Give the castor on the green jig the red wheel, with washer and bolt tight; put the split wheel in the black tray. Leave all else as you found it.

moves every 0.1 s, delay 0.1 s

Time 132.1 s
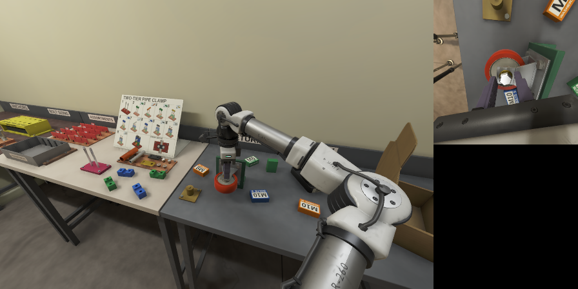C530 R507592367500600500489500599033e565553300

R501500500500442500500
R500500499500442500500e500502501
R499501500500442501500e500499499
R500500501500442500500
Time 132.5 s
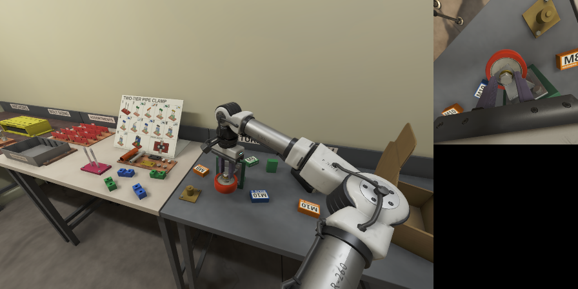C530 R506593367500600500421500561033e565554300

R501499500500445500500
R500500500500464500500
R500501500500485500500
hold
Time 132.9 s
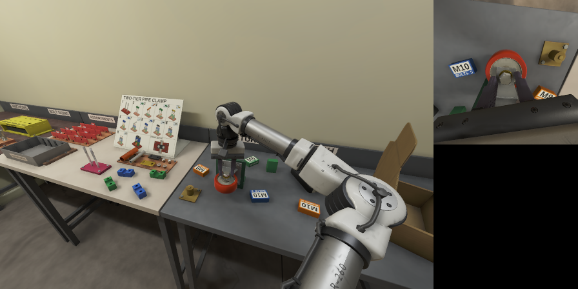C530 R507592367500600500400500495033e566556301

R500499500500500500467
R500500500
hold
hold
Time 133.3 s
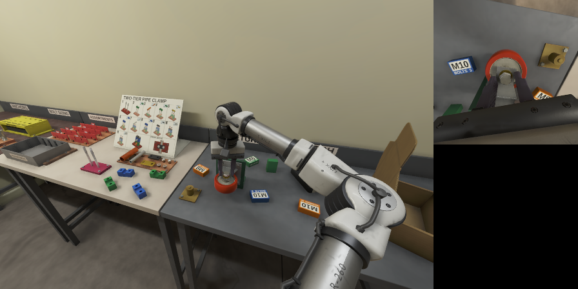C530 R507592367500600500400500493033e566556301

hold
hold
R500500500500504500500
R500500500500522500500
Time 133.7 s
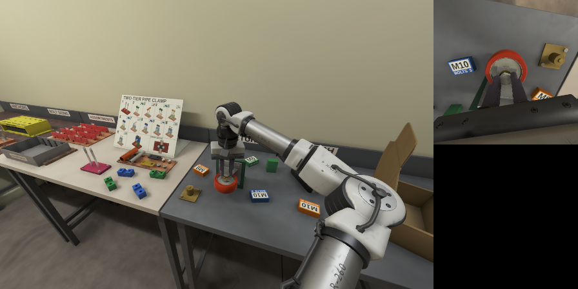C530 R507593367500600500400500493020e566556301

R500500500500543500500
R500500500500555500500e498482494
R500500500500558500500
R500500500500558500500
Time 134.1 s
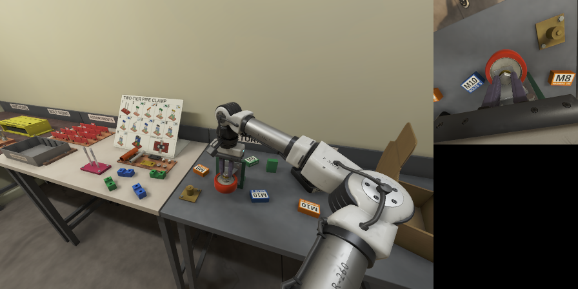C530 R506593367500600500413500549020e565552299

R500500500500558500500
R500500500500558500500
R500500500500559500500e498492498
R500500500500559500500e499497500
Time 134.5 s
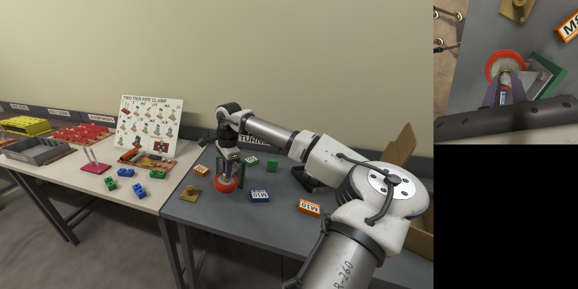C530 R506593367500600500475500597020e564545297

R500500500500558500500e499498500
R500500500500558500500e500502501
R500500500500558500500
R500500500500558500500e500503502
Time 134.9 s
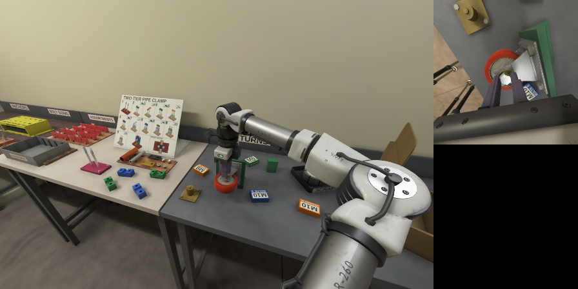C530 R507593367500600500553500585020e564544297

R500500500500558500500
R500500500499558500500e500503502
R500500499500559500500e500501501
R500500499500559500500e500500500
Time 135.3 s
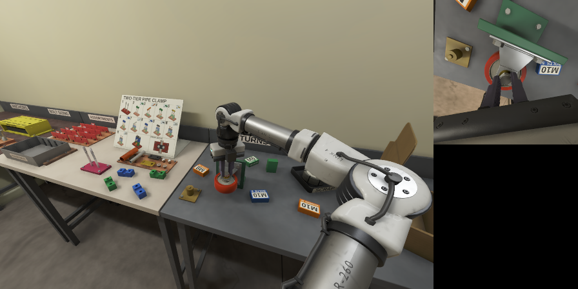C530 R507593367500600500598500520020e564544297

R500500499499558500500e500501501
R500500500500558500500
R500500500500558500500e500503502
R500500500499558500500e500501500
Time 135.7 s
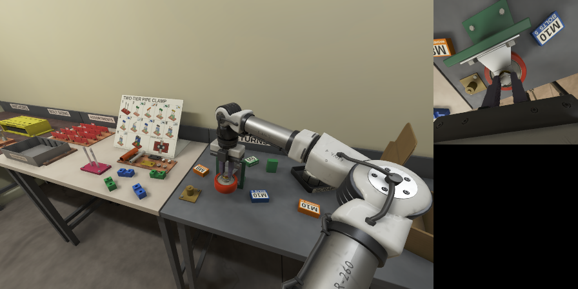C530 R507593367500600501582500443020e564544296

R499500500500558500500e500504502
R499500499500558500500e500501501
R499500500500558500500
R500500500500558500500
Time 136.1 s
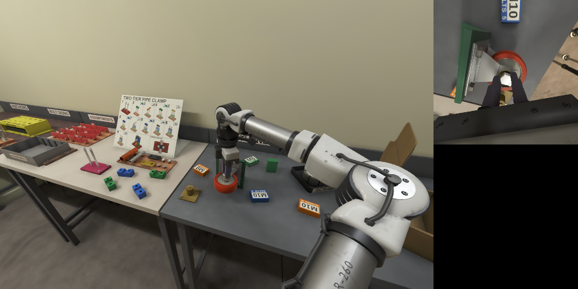C530 R506593367500600500516500401020e564545297

R500500500500555500500e499496498
R500500500500536500500e501506502
R499500500500515500500
R499500500500503500500
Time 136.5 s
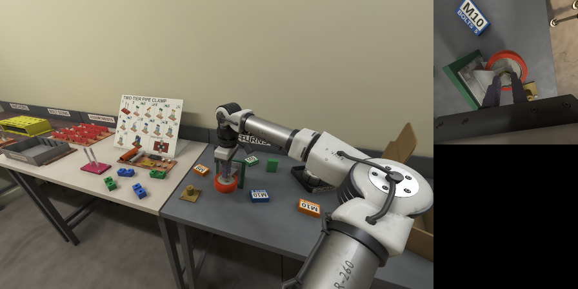C530 R507593367500600500456500410020e564543296

hold
hold
R500500500500500500512
hold
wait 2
